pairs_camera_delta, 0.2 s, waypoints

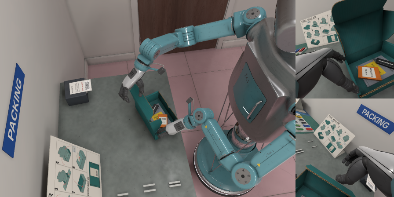R -59 -7 1137, 8 70 71, -89 38 -27, 43, tips 15 18 124, 21 76 125, 4 76 125. L 99 143 1263, -19 20 96, 86 -44 26, 92, tips 16 8 124, 22 -99 126, 4 -98 126. Base. Camera 1211, -2 -55 -84

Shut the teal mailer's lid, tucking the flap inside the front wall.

R: position x=+13 y=+8 z=+27 rotation rx=-0.4 ry=-0.4 rz=+0.4 grip=+1 thumb thumb_x=+0 thumb_y=+0 thumb_z=+0 index index_x=+0 index_y=+0 index_z=+0 middle middle_x=+0 middle_y=+0 middle_z=+0 | L: position x=+1 y=+6 z=+10 rotation rx=-0.7 ry=+0.2 rz=-0.3 grip=-16 thumb thumb_x=-2 thumb_y=-7 thumb_z=+1 index index_x=-1 index_y=+3 index_z=+1 middle middle_x=+0 middle_y=+0 middle_z=+0 | base forward=+0 left=+0 turn_left=+0.0
